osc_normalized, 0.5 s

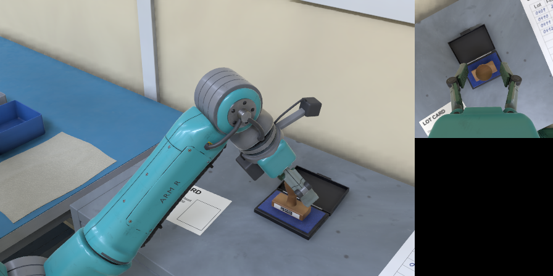R 962 -301 968, 52 -24 -82, -42 -91 0, 66. Camera 392 -575 1455, 65 53 -54, 63 -77 0

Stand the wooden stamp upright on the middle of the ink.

[-0.057, 0.026, 0.148, 0.000, 0.000, 0.000, -0.38]
